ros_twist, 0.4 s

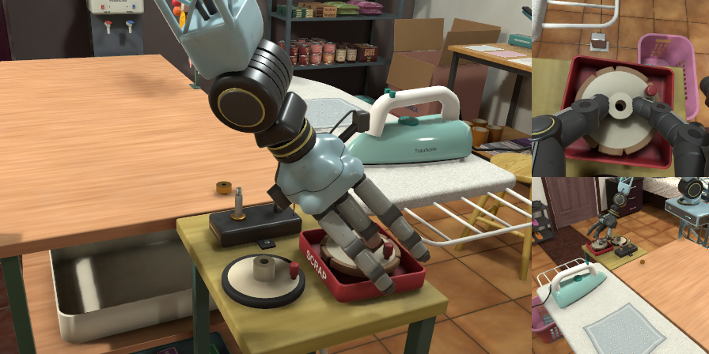R 786 33 61, 60 7 -80, 18 -98 4, 21, tips 0 -23 175, 30 95 176, 0 21 177, -30 94 176. Camera 497 -562 432, 22 88 -41, 97 -23 4

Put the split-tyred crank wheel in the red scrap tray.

twist: {linear: {x: 0.001, y: 0.000, z: -0.036}, angular: {x: 0.00, y: 0.00, z: 0.00}}
gripper: {position: 0.006}
thumb: {thumb_x: 0.000, thumb_y: 0.000, thumb_z: 0.000}
index: {index_x: 0.000, index_y: 0.000, index_z: 0.000}
middle: {middle_x: 0.000, middle_y: 0.000, middle_z: 0.000}
ring: {ring_x: 0.000, ring_y: 0.000, ring_z: 0.000}
